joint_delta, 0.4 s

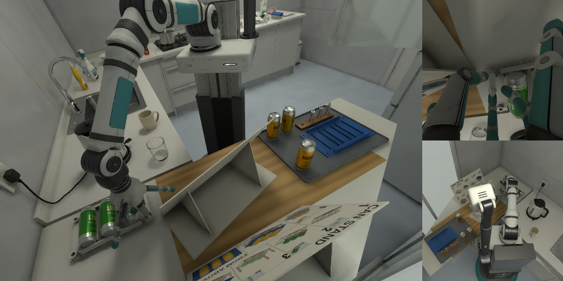R joints 7 68 64 0 48 108, 723 -77 73, -1 0 -100, -42 -91 0, 36, tips 0 -26 147, 112 -36 130, 15 21 146, -15 21 146, -113 -37 129. Torso joints 871. Camera 942 301 637, -69 -28 -67, -26 96 -13

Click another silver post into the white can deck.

R498425544500531502501t500501499i500500500m500500500r500500500l500500500
